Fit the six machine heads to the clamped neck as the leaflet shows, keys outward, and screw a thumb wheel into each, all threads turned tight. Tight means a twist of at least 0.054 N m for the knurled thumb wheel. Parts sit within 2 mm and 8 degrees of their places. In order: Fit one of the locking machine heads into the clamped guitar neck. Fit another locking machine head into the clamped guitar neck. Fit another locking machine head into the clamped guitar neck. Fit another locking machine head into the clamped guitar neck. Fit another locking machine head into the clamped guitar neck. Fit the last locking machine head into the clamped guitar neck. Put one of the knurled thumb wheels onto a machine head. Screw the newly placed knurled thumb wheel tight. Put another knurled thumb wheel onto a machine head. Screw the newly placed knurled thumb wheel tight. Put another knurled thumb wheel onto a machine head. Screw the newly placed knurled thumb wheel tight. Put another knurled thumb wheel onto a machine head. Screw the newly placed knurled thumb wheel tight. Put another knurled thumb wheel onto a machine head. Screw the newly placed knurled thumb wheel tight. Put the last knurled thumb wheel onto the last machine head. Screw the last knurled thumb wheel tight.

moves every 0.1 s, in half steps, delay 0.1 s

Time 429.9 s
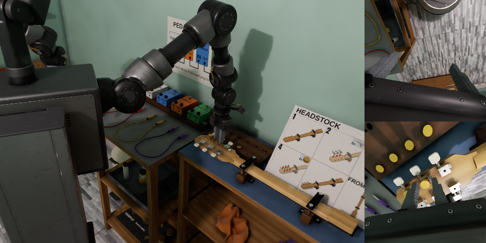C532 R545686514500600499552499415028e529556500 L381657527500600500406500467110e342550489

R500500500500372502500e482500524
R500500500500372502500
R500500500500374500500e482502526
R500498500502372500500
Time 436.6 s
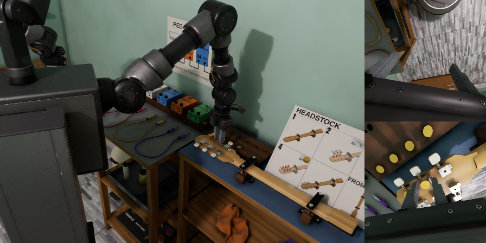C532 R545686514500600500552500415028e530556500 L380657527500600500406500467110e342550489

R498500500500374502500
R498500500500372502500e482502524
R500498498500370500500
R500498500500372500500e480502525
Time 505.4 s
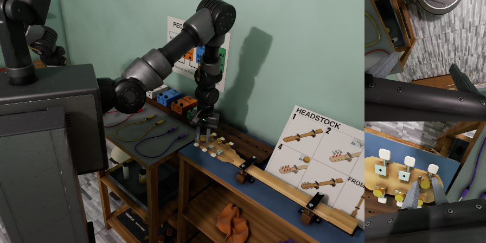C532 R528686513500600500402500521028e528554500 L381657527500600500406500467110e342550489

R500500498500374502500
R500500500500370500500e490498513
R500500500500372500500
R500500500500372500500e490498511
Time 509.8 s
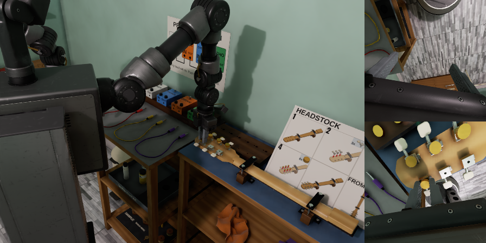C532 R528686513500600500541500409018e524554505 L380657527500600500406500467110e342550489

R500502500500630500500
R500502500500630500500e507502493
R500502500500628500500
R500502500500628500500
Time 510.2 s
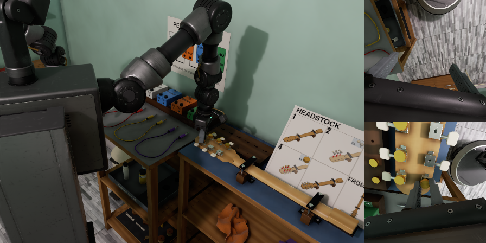C532 R528686513500600500454500411018e526554503 L380657527500600500406500467110e342550489

R500502500500628500500e509504491
R500502500500628500500
R500502500500628500500
R500502500500622500500e509504493
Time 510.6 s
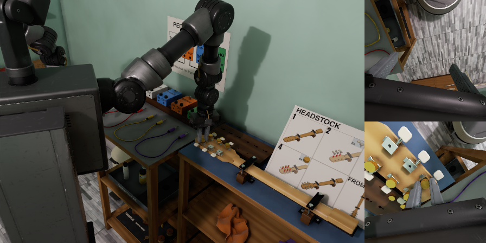C532 R528686513500600500402500480018e527554501 L380657527500600500406500467110e342550489

R500502500500580500500
hold
hold
R500502500500500500500
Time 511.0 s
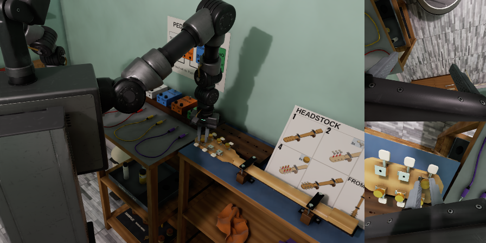C532 R528686513500600500404500527018e528555500 L380657527500600500406500467110e342550489

hold
hold
R500502500500498500510
hold
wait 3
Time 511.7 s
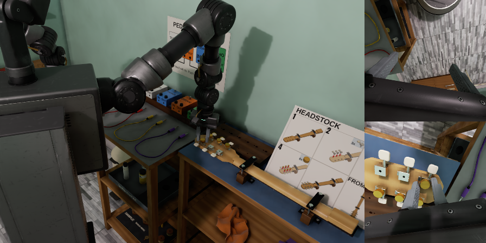C532 R528686513500600500404500527028e528555500 L380657527500600500406500467110e342550489

hold
R498498498500474500500
R500498498500426500500
R500500500500388500500e491498509
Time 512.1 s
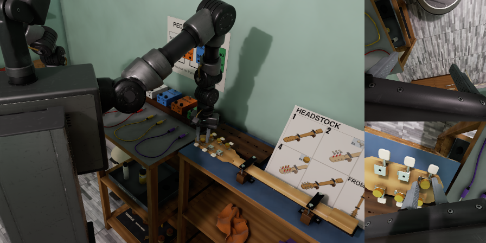C532 R528686513500600500402500521028e528555500 L381657527500600500406500467110e342550489

R500500500500374500500
R500500500500372500500
R500498500500372500500e490496511
R500498500500372500500
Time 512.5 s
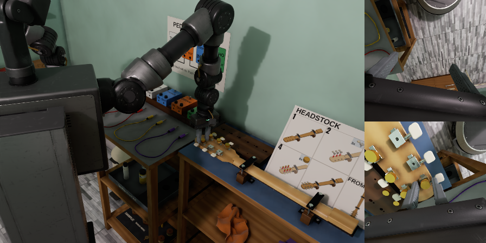C532 R528686513500600500419500442028e527555502 L381657527500600500406500467110e342550489

R500498500500370500500e488498514
R498500500500372500500
R500500500500372500500e490500511
R500500500500372500500
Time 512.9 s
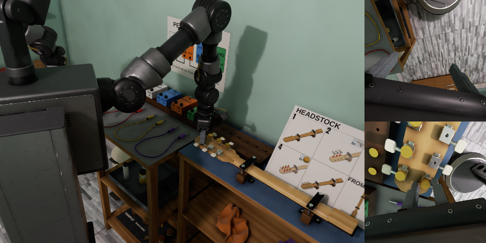C532 R528686513500600499494499400028e525554504 L380657527500600500406500467110e342550489

R500498500500372500500e490498511
R498498498500372500500
R498500500500372502500e490500511
R500500500500372502500
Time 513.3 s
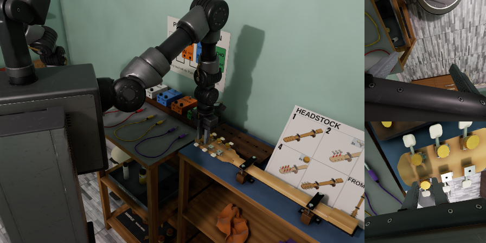C532 R528686513501600500575499433028e523554506 L381657527500600500406500467110e342550489

R500500500500372500500e488500510
R500500498502372500500
R500500498500370500500e490500511
R500498500500372502500
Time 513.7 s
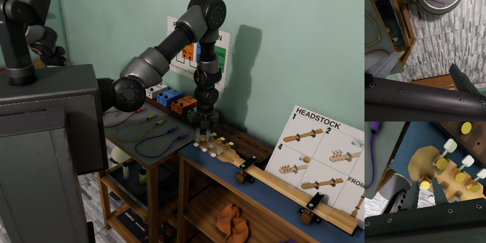C532 R528686513500600500599500516028e521554508 L381657527500600500406500467110e342550489

R500498500500372500500e488500514
R500500500500372500500
R498500500500370500500
R498500500500370502495e491502509
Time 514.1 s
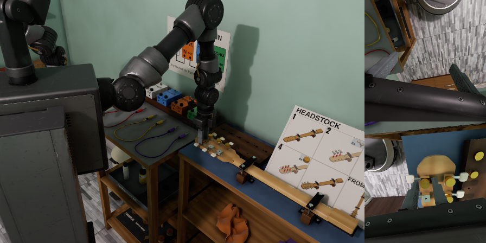C532 R528686513501600500549500587028e519554510 L381657527500600500406500467110e342550489

R500498500500374502500
R500498500500398500500
R500498500500446500495
hold
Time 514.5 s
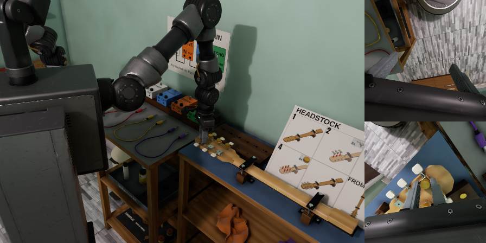C532 R528686513500600500467500595023e518554512 L381657527500600500406500467110e342550489

R500500500500500500495
hold
hold
hold
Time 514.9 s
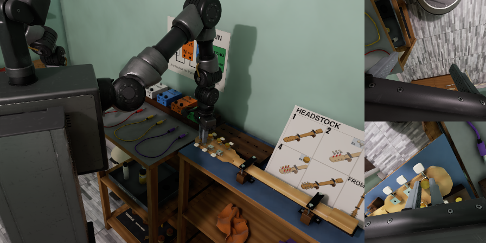C532 R528686513500600500461500592018e518554512 L381657527500600500406500467110e342550489

R500500500500550500500e500500502
R500502500500600500500
R500502500500626500500
R500502500500626500500e509500491
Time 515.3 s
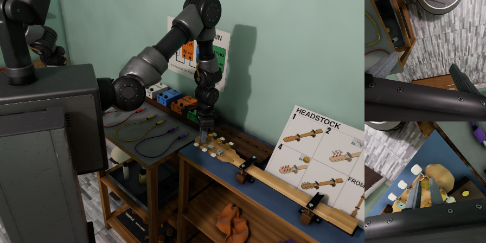C532 R528686513500600500493500600018e518554511 L380657527500600500406500467110e342550489

R500502500500626500500
R500502500500628500500e507500493
R498502500500630498500
R500502500500630498500
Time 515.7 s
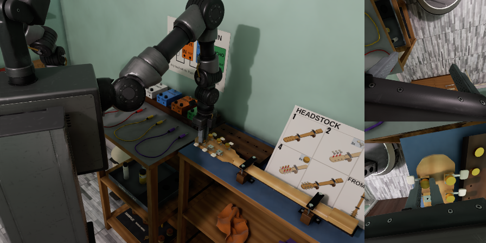C532 R528686513500600500573500569018e520554509 L380657527500600500406500467110e342550489

R500502500500628500500e509502491
R500502500500628500500
R500502500500628500500e509502493
R500502500500628500500
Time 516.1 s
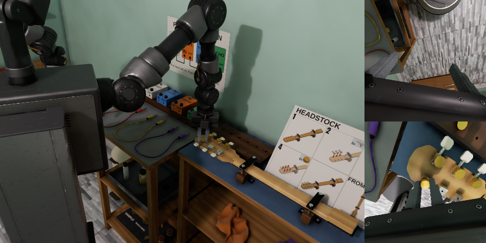C532 R528686513500600500599500485018e522554507 L380657527500600500406500467110e342550489

R500502500500628500500e509502491
R500502500500626500500
R500502500500626500500e507502493
R500502500500628500500
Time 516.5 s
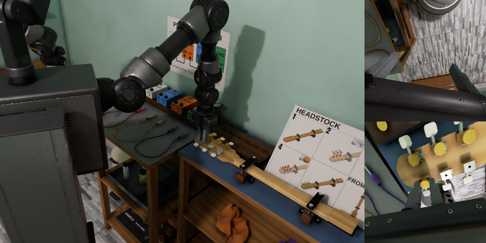C532 R528686513500600500551500414018e524554505 L380657527500600500406500467110e342550489

R500502500500628500500
R500502500500628500500e509504491
R500502500500628500500
R500502500500628500500
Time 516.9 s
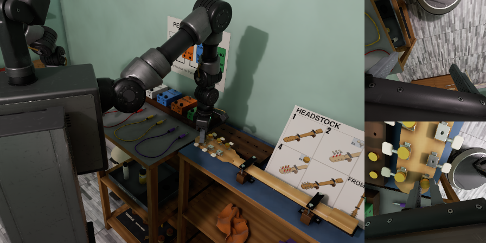C532 R528686513500600500464500407018e526554503 L380657527500600500406500467110e342550489

R500502500500628500500e509504493
R500502500500628500500
R500502500500628500500
R500502500500622500500e507504491
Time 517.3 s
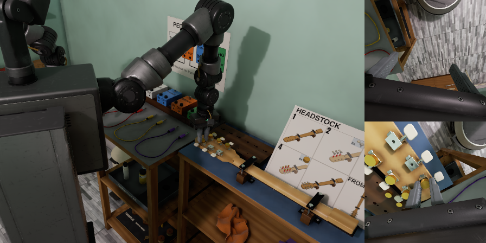C532 R528686513500600500405500469018e527554502 L380657527500600500406500467110e342550489

R500502498500578500500
hold
hold
hold
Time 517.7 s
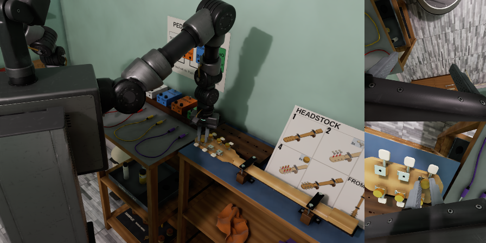C532 R528686513500600500404500526018e528555500 L380657527500600500406500467110e342550489

R500502500500500500510
R500502500500500500509
hold
hold
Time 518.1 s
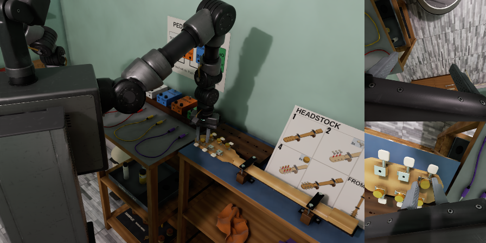C532 R528686513500600500404500527028e528555500 L380657527500600500406500467110e342550489

R500500498500492500500
R498500498500450500500
R498500498500404500500e493498509
R500498500500376500500
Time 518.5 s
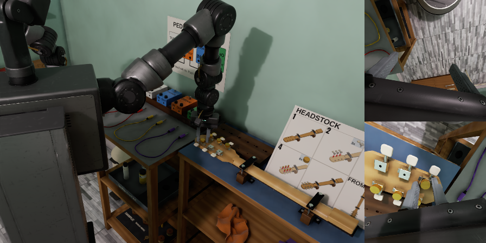C532 R528687513500600500400500505027e529555500 L381657527500600500406500467110e342550489

R500498500500372500500
R500498500500372500500e490498511
R500500500500372500500
R500500500500372500500
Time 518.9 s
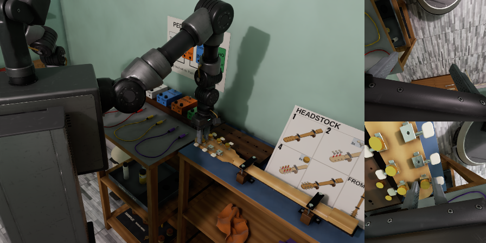C532 R528686513500600500433500426027e527555502 L381657527500600500406500467110e342550489

R500500500500372500500e490498511
R500498500500370500500
R500498500500370500500e488498512
R498500500502372500500
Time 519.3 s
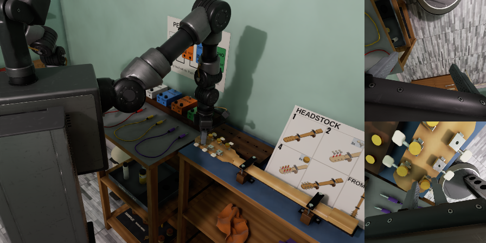C532 R528686513500600499516499401027e525554504 L381657527500600500406500467110e342550489

R500500498502370500500e490500511
R500500500500372500500
R500498500500372500500
R498498502500372500500e490498511
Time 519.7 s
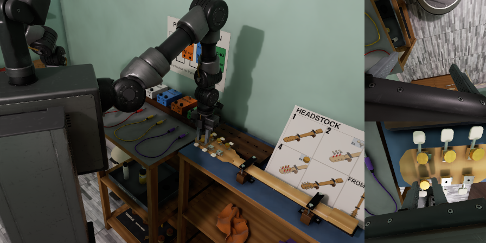C532 R528686513500600500587500452027e523554507 L381657527500600500406500467110e342550489

R498500498500372500500
R500500498500372500500e488500512
R500500500500372502500
R500498500500372500500
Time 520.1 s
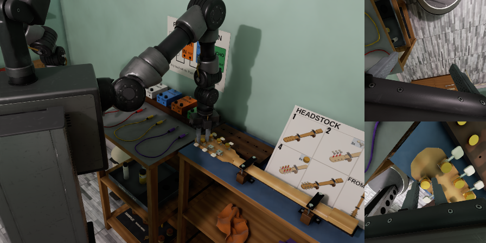C532 R528686513500600500593500538027e521554508 L381657527500600500406500467110e342550489

R500498500500372500500e490500511
R498500500500372500500
R498500500500370500495e488502512
R498500500500370502500
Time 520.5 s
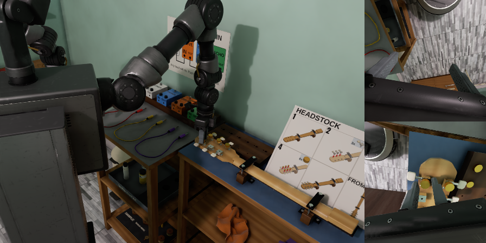C532 R528686513500600500529500596027e519554510 L380657527500600500406500467110e342550489

R500498500500380500500e490500511
R502498500500420500500
R500500498500468500495
hold
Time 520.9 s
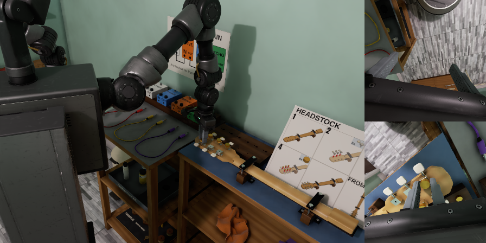C532 R528686513500600500461500592019e518554512 L381657527500600500406500467110e342550489

R500500500500500500495
hold
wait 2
R500502500500550500500
R498502500500600500500e507500493
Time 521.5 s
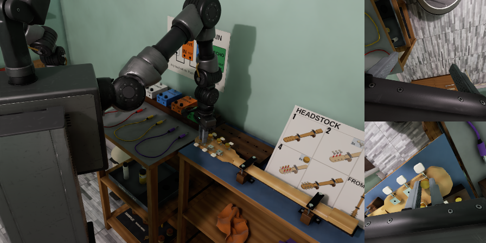C532 R528686513500600500463500593018e518554512 L380657527500600500406500467110e342550489

R498502500500626500500
R498502500500628500500e507500491
R500502500500630500500
R500502500500632500500e509502491
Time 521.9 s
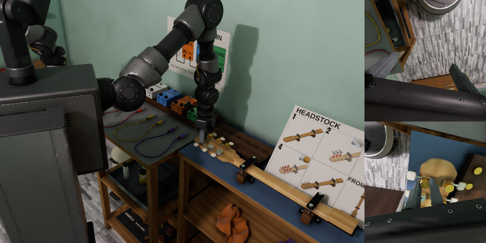C532 R528686513500600500545500589018e519554510 L381657527500600500406500467110e342550489

R500502500500630500500
R500502500500628500500e509502493
R500502500500628500500
R500502500500630498500e509502493
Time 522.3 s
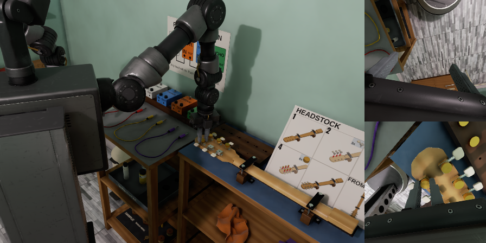C532 R528686513500600500598500520018e521554508 L380657527500600500406500467110e342550489

R500502502500630498500
R500502500500630500500e509502491
R500502500500628500500
R500502500500628500500e507502493
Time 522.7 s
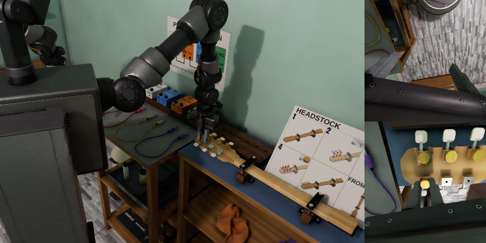C532 R528686513500600500576500435018e523554506 L380657527500600500406500467110e342550489

R500502500500628498500
R500502500500630500500
R500502500500628500500e509504491
R500502500500630500500
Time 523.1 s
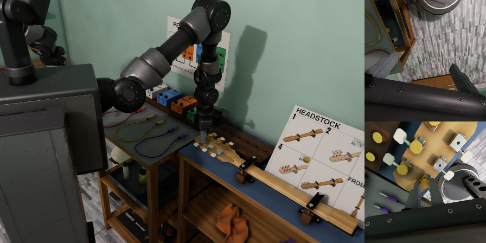C532 R528686513500600500497500400018e525554504 L380657527500600500406500467110e342550489

R500502500500626500500e507504493
R500502500500628500500
R500502500500630500500e509504493
R500502498500628500500
